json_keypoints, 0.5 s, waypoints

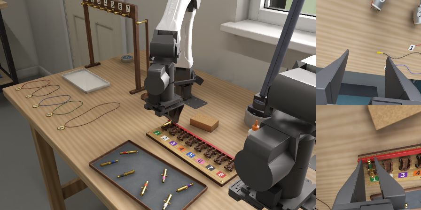R 234 -167 35, 1 0 -100, 0 100 0, 24. L 396 295 118, 0 2 -100, 0 100 2, 75. Camera 815 441 550, -56 -67 -49, -76 65 -1
{"right": {"points": [232.3, -166.7, 155.3, 234.0, -189.2, 35.4, 234.0, -144.9, 35.2]}, "left": {"points": [396.4, 293.1, 238.3, 396.5, 342.8, 119.2, 396.2, 247.8, 117.5]}}

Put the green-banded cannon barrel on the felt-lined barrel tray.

{"right": {"points": [232.1, -166.7, 156.2, 233.2, -176.9, 36.2, 233.2, -156.9, 36.1]}}
